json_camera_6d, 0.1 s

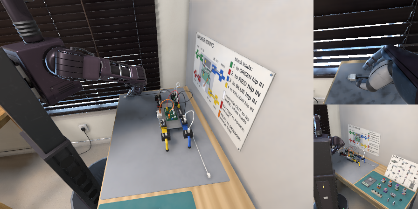R -238 -82 1172, -65 52 55, 19 -60 78, 14, tips 12 21 104, 13 58 106, 6 37 63, -8 34 56, -18 33 50. Base. Camera 646, -8 -80 -60
{"arm": {"position": [-0.238, -0.082, 1.172], "rotation": [-0.735, -0.611, -0.294, 0.186, -0.599, 0.779], "gripper": 0.014, "thumb": [0.012, 0.021, 0.104], "index": [0.013, 0.058, 0.106], "middle": [0.006, 0.037, 0.063], "ring": [-0.008, 0.034, 0.056], "little": [-0.018, 0.033, 0.050]}, "base": [0.000, 0.000, 0.000]}

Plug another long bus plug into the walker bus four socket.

{"arm": {"position": [-0.238, -0.082, 1.172], "rotation": [-0.734, -0.612, -0.294, 0.186, -0.598, 0.780], "gripper": 0.014, "thumb": [0.013, 0.021, 0.105], "index": [0.013, 0.058, 0.106], "middle": [0.006, 0.037, 0.063], "ring": [-0.008, 0.034, 0.056], "little": [-0.018, 0.033, 0.050]}, "base": [0.000, 0.000, 0.000]}
